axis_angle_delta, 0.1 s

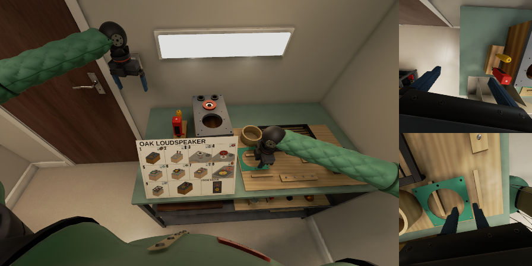R 553 -233 79, 0 -1 -100, -98 -18 0, 33. L 705 391 355, 0 0 -100, 0 -100 0, 110. Base. Camera 138 11 781, 62 8 -78, 13 -99 0

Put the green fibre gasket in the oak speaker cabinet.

right position: -0.2 0.2 -0.9; rotation: -0.95 -0.30 0.00 2.6
left position: 0.0 0.0 0.0; rotation: 0.60 -0.79 -0.12 0.1
base: 0.0 0.0 0.0
